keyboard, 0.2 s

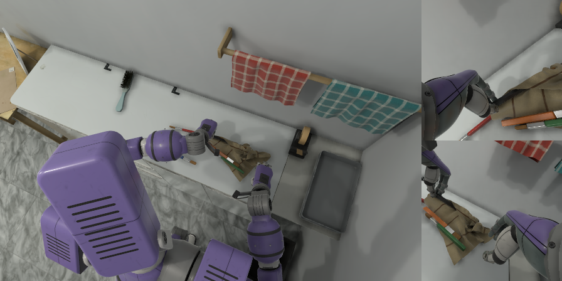R 95 1080 264, -9 97 23, 39 -18 90, 35, tips 15 22 124, 21 72 125, 4 72 125, -13 72 122. L -89 1088 448, -5 99 9, -35 7 -93, 5, tips 15 -35 125, 21 -54 126, 4 -55 126, -13 -47 122. Base. Camera 1965, -8 93 36, 100 8 0

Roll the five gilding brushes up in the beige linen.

R> a1 r1 s4 i1 l1 L> d3 r9 w5 i1 j1 x5
